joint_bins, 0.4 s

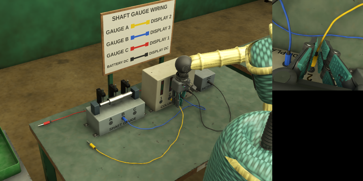R joints 136 74 41 124 -86 -79 60, 580 -414 927, 6 -2 -100, 26 96 0, 12. Torso joints 585. Base. Camera -47 740 1869, 51 -65 -56, -78 -63 2

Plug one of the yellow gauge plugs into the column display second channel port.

120 125 134 121 128 130 125 0 130 128 128 128
